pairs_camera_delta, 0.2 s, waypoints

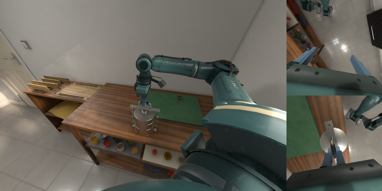R 6 40 506, 1 82 58, -24 57 -79, 12. L -464 170 129, 0 81 59, -79 36 -50, 110. Base. Head -38 36. Camera 547, 0 -81 -59

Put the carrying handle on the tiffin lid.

R: position x=+1 y=+4 z=+3 grip=-12 | L: position x=+0 y=+0 z=+0 | base forward=+0 left=+0 turn_left=+0.0
